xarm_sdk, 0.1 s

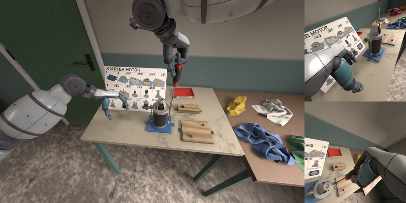R 649 -54 379, -9 -15 -98, 71 -70 4, 11, tips 21 37 152, 23 82 155, 9 55 79. L 619 244 126, -18 -25 -95, -81 58 0, 84, tips 22 -6 153, 34 -110 155, 9 -110 154. Base. Camera 207 8 610, 72 7 -69, 9 -100 0
right.set_servo_cartesian([648.7, -54.4, 378.8, 177.5, 10.0, 45.2])
right.set_gripper_position(79)
right.move_thumb(21.3, 37.2, 152.3)
right.move_index(23.3, 82.1, 154.6)
right.move_middle(8.9, 55.3, 78.5)
left.set_servo_cartesian([619.0, 243.9, 125.7, 179.8, -18.0, -125.6])
left.set_gripper_position(600)
left.move_thumb(21.6, -5.9, 153.3)
left.move_index(33.5, -110.2, 154.7)
left.move_middle(8.8, -110.4, 154.3)
base.move(0.0, 0.0, 0.0)

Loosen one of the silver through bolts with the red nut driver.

right.set_servo_cartesian([648.1, -54.9, 379.7, 176.3, 10.5, 14.2])
right.set_gripper_position(2)
right.move_thumb(25.8, 77.2, 135.2)
right.move_index(31.1, 40.6, 136.3)
right.move_middle(8.8, 55.3, 79.0)
left.set_servo_cartesian([618.3, 244.2, 126.4, 179.9, -18.0, -125.6])
left.set_gripper_position(604)
left.move_thumb(21.7, -5.5, 153.3)
left.move_index(33.7, -110.0, 154.6)
left.move_middle(8.8, -110.7, 154.4)
base.move(0.0, 0.1, 0.0)
